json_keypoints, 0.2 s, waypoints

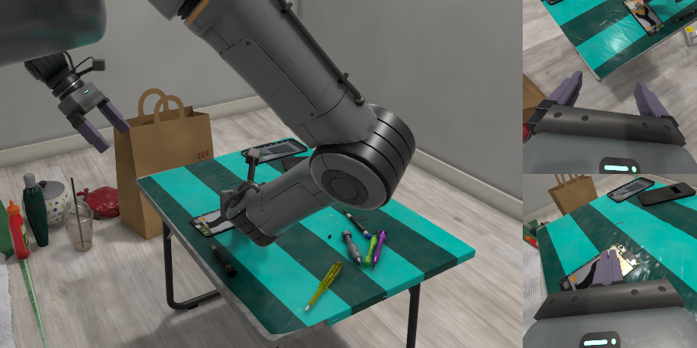R 426 -60 38, 66 59 -47, 67 -74 0, 2. L 365 260 117, 27 -58 -76, -90 -43 0, 94. Base. Camera -360 -697 637, 70 53 -47, 60 -80 0
{"right": {"points": [346.7, -130.7, 94.7, 418.5, -52.0, 38.4, 432.9, -68.1, 38.4]}, "left": {"points": [332.5, 330.0, 208.4, 313.8, 235.7, 116.7, 416.9, 284.3, 116.5]}, "base": [0.0, 0.0, 0.000]}

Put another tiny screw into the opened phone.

{"right": {"points": [346.8, -130.7, 95.7, 415.3, -48.3, 39.4, 436.4, -71.9, 39.5]}, "left": {"points": [332.8, 329.9, 208.8, 314.0, 235.6, 117.1, 417.1, 284.2, 116.9]}}
